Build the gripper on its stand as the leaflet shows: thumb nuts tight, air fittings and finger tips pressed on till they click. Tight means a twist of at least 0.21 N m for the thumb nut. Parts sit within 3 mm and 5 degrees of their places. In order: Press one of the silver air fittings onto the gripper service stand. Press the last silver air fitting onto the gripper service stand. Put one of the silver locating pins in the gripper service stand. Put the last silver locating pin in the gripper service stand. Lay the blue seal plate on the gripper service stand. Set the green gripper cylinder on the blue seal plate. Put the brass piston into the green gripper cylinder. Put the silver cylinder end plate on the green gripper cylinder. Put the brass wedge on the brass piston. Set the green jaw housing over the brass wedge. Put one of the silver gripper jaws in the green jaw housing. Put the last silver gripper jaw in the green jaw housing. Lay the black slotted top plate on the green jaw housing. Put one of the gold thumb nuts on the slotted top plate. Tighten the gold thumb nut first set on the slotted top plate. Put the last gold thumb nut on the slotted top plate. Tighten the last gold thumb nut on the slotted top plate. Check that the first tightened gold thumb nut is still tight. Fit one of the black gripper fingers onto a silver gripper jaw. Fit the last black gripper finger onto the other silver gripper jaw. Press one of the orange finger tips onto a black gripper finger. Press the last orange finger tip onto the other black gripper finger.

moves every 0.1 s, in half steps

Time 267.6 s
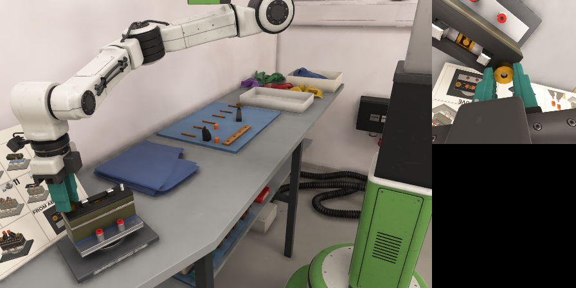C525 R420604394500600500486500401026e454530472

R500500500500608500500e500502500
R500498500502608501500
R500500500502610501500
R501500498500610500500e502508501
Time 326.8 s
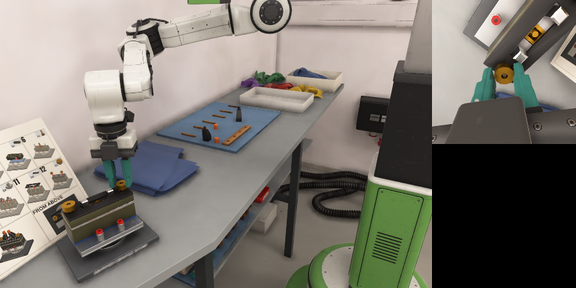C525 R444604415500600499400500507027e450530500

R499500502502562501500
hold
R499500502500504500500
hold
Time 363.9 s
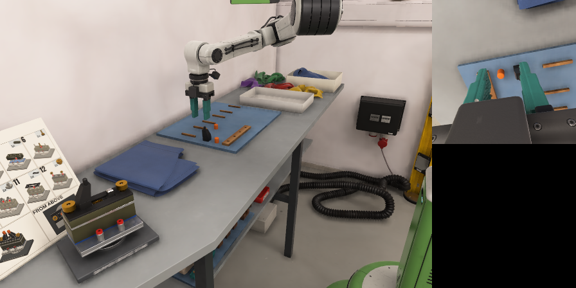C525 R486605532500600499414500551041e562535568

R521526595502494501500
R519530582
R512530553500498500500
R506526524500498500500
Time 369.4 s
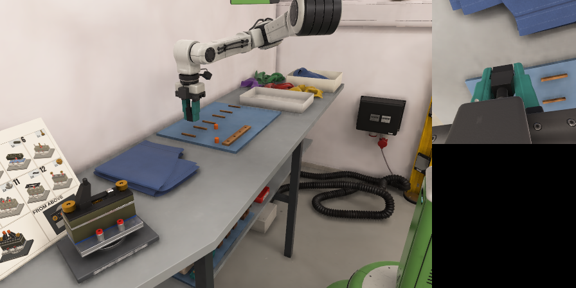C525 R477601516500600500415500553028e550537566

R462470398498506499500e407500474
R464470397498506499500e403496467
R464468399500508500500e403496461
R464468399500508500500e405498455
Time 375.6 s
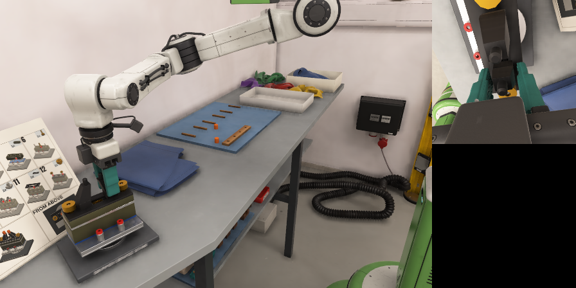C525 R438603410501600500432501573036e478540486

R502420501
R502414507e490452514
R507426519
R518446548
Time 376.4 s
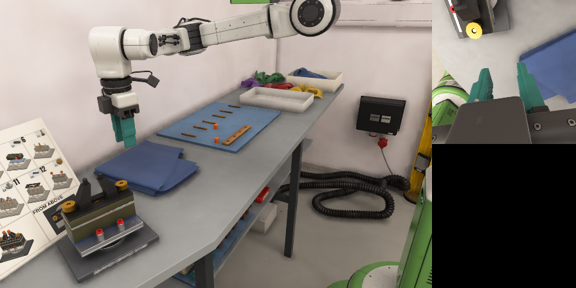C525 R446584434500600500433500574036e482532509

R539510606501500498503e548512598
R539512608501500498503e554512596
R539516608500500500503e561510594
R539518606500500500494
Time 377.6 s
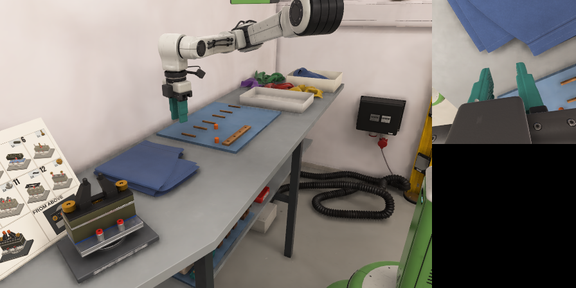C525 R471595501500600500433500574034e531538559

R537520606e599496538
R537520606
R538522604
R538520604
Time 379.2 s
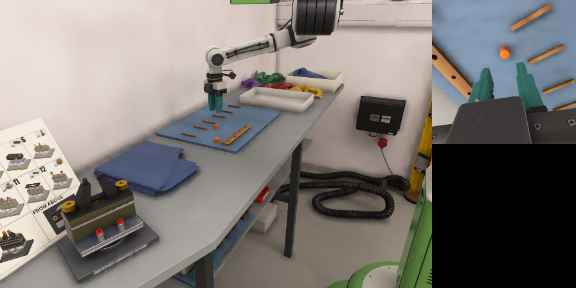C525 R498616578500600499434501575034e581537566

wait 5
R501500498
hold
hold
hold
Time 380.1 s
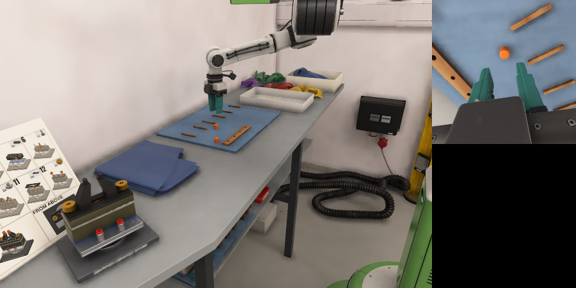C525 R498616578500600500434500575034e581537566

R498508499
R498522499
R498544499
R498558499
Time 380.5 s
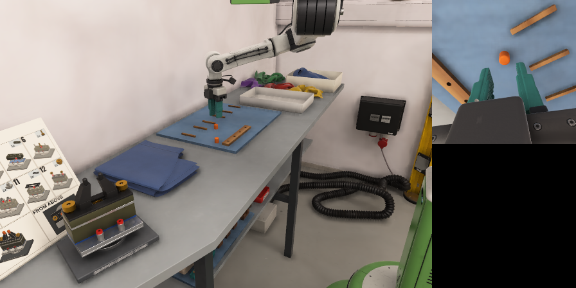C525 R498623578500600499434501575034e580540566

R498560499
R498552499e490524493
R500536500
R500522500
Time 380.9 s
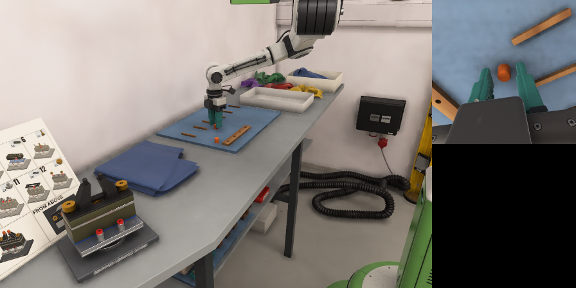C525 R498633578500600500434500575034e578546564

R500510500
hold
hold
R500500500500500500467
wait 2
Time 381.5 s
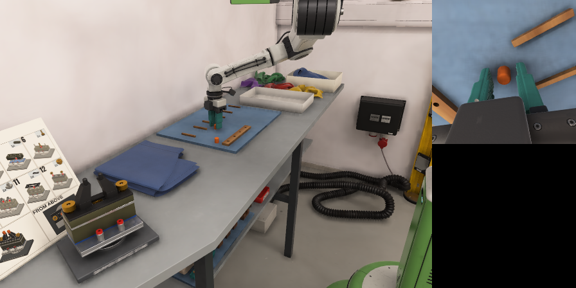C525 R498634578500600500434500575033e577547564

hold
hold
hold
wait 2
R501496498
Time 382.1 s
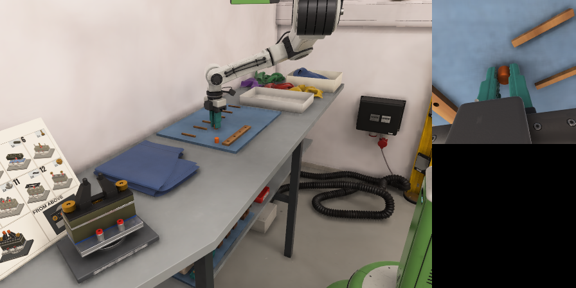C525 R498634578500600500434500575017e577547564

R501488498
R502476501
R500460500
R500444500
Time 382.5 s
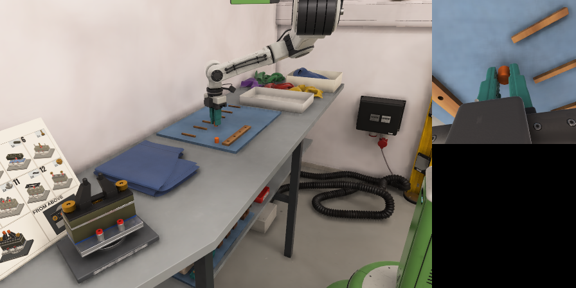C525 R498629578500600500434500575017e578544564

R500432500
R502428501500500500500e511456511
R500442500
R500464500
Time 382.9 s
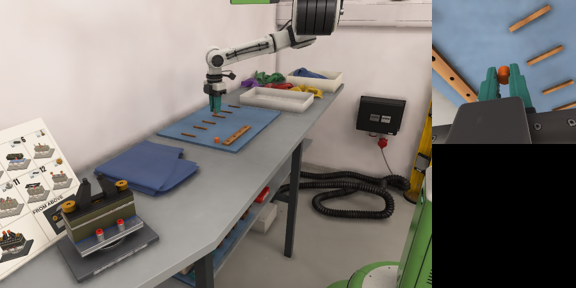C525 R498615578500600500434500575017e581536567

R501484498
R500494500
hold
hold
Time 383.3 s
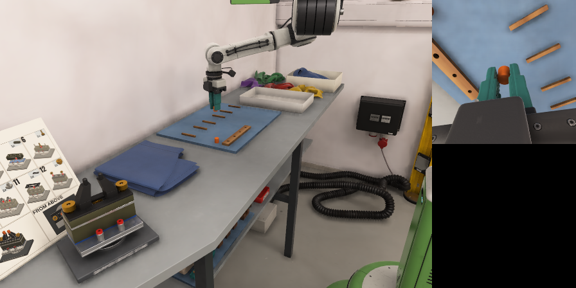C525 R498613578500600500434500575017e581535567

R498490493
R493480481
R483472456
R474470430
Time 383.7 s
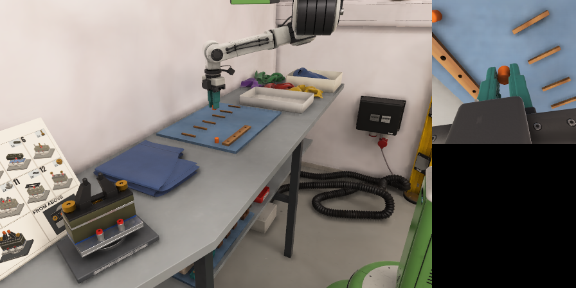C525 R496609574500600500434500575017e580534567

R466472412e472494505
R461476402e459494505
R460478396
R460478396
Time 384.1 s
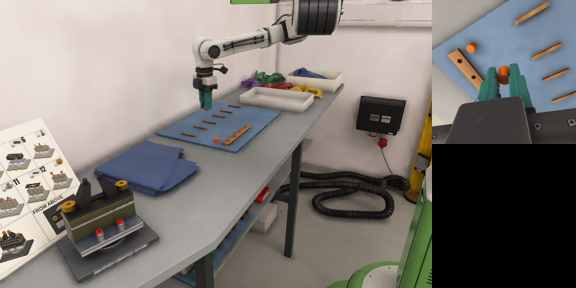C525 R488604554500600500434500575017e572534568

R460478396
R460478396
R460478398e425502494
R460478398e420500490
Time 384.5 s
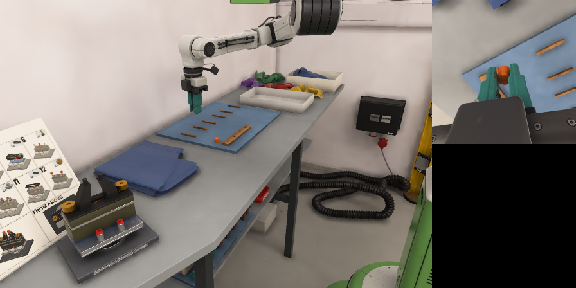C525 R479599531500600500434500575017e557535567

R460478398e415502485
R460478396e414504480
R462478396e408502472
R460478396e409502469
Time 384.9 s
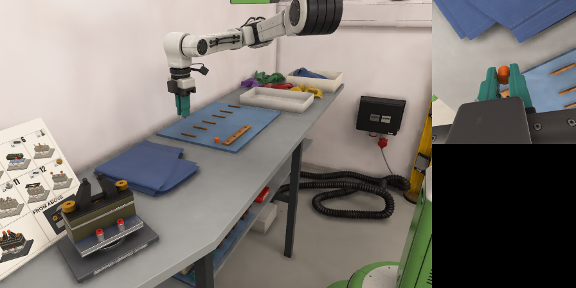C525 R471595509500600500434500575017e538535563

R460478398e405500459
R460478398e407500454
R460478398e409498448
R460478396e410494442
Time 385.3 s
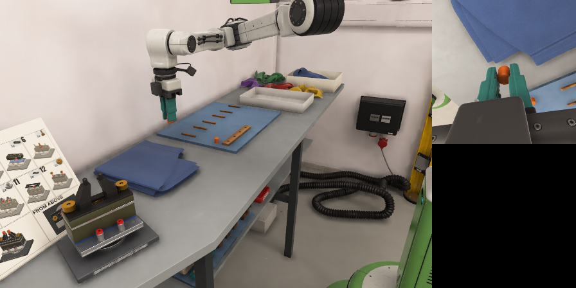C525 R462590487500600500434500575017e518535553

R460478396e414490437
R462478398e419490432
R460478398e423488427
R460480398e427488420
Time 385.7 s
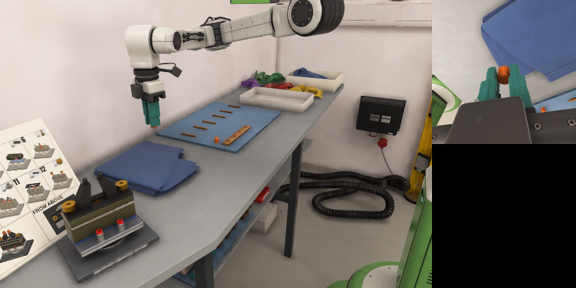C525 R453586465500600500434500575017e499533538

R460482396e432488415
R460484396e439488413
R460488396e445488408
R460490396e451488406
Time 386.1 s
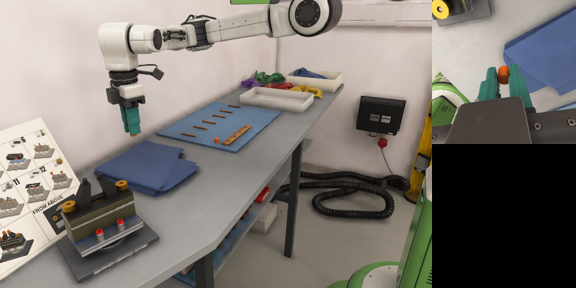C525 R445582443501600500434500575017e485530519

R458492395e457492399
R458494395e464492397
R460498396e471490394
R460502398e478490392
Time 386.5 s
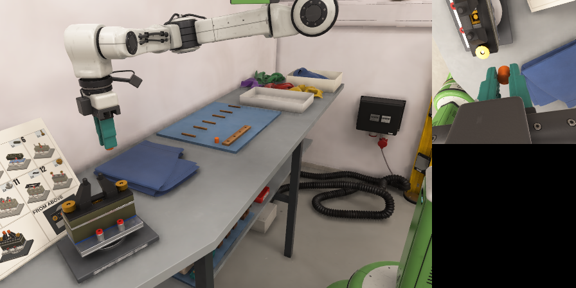C525 R436581421501600500434500575017e477528496

R462506404e487490399
R467510416
R476514444499500504500
R485516471
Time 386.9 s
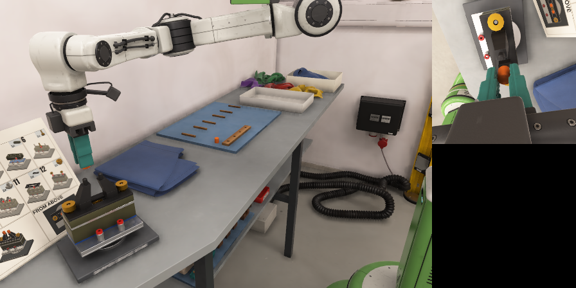C525 R429584403500600500434500575017e475527476

R494512490
hold
hold
hold
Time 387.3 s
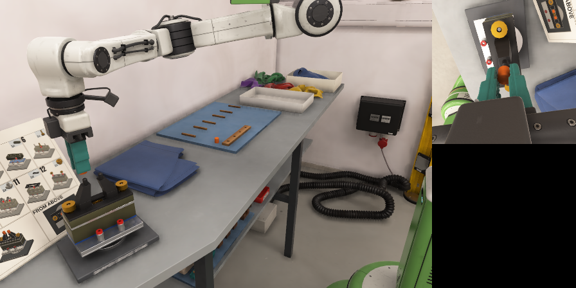C525 R428585402499600500434500575017e475527474

R499500502
hold
R499500502
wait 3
R502502501
R502506501
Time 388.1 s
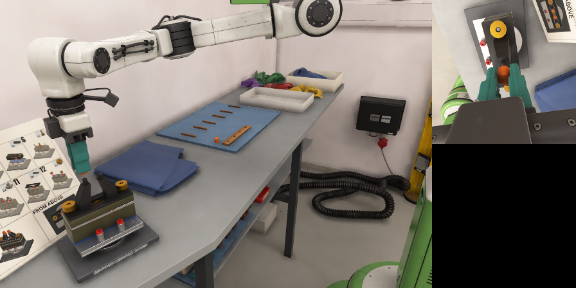C525 R428586402499600500434500575017e475528475

R502508501
R502508501
R502508501
R500508500
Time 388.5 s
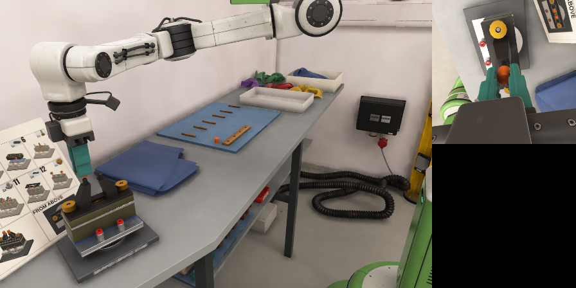C525 R429588402499600500434500575017e475529475

R500508500
R500510500
R500510500
R500508500
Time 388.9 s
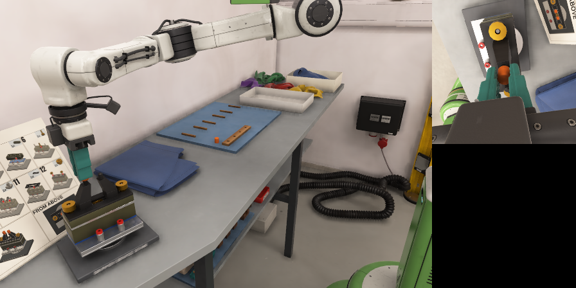C525 R428590402499600500434500575017e476530475

R502506501
hold
R500500500
hold
R500500500
R500504500
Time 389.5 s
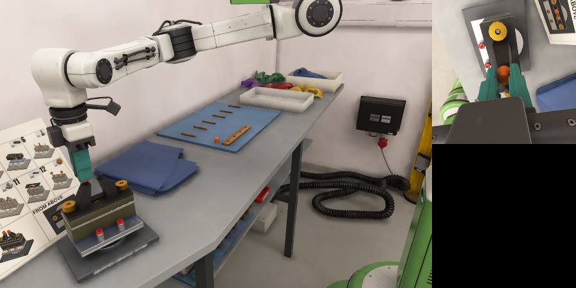C525 R429590402499600500434500575017e476531475

R500510500
R502514501
R502516501
R502518501
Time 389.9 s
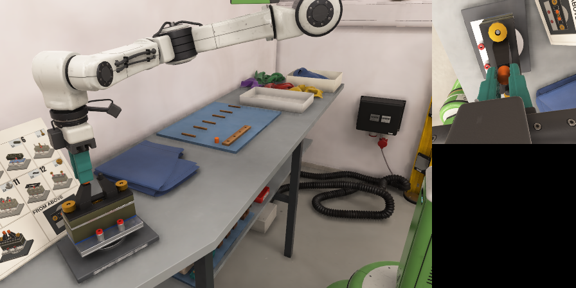C525 R429591402499600499434500575017e476531475

R500518500
R500514500
hold
R502506501
R502502501
hold
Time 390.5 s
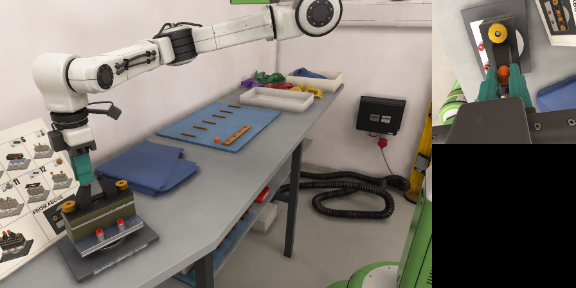C525 R429593402499600500434500575017e476532474

hold
R502500501
R502500501501500498515
R502500501500500500510
R500500500500500500500
hold
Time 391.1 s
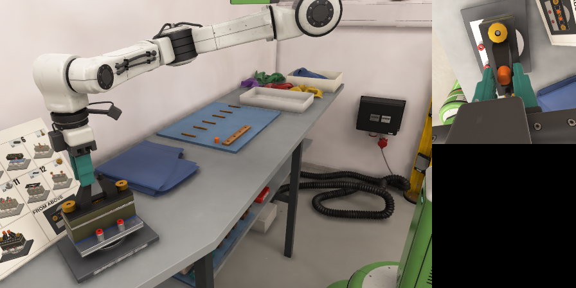C525 R429593402499600500434500575027e476532475

R500498500
Re499494502
R500496500
R500486500
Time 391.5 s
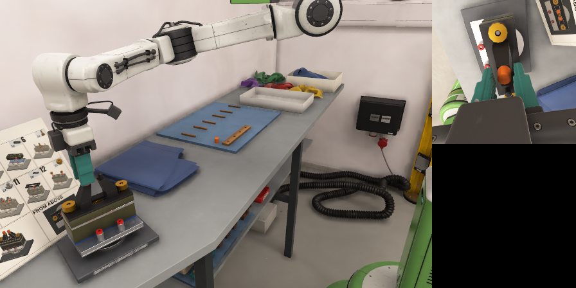C525 R429592402499600500434500575027e476531474

R501474502
R506458514
R516450531
R531462560e500486575
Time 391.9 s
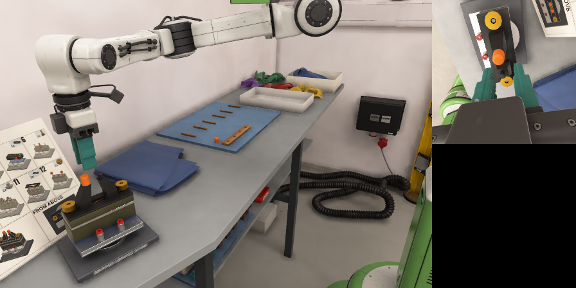C525 R431583407499600499434500575027e475528479

R543480585500500500506e509494604
R549496599e519510613
R551504601e527518611
R553512602e533514607
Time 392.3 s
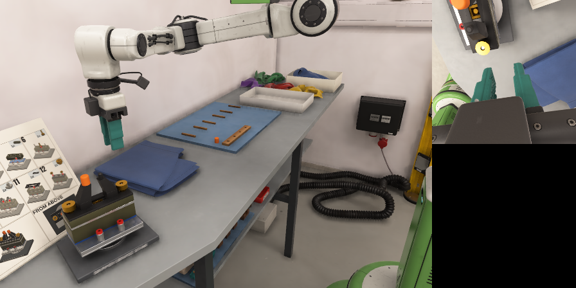C525 R441583427498600499434500575032e479529502

R552514604
R550516603
R551518601
R551522599e560516591
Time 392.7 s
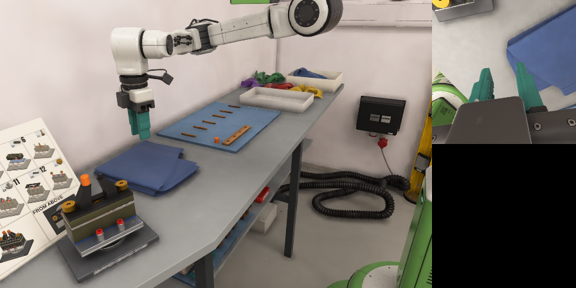C525 R452586449499600499434500575033e489533524

R551524599501500498500e565510588
R549526599
R549526599
R549526599
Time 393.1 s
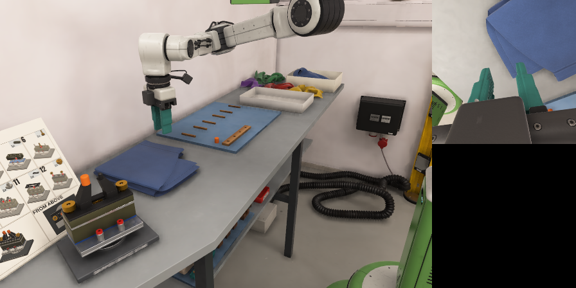C525 R463592470499600499434500575033e505537542

R549526599
R549526599e594502565
R549524599
R549524599
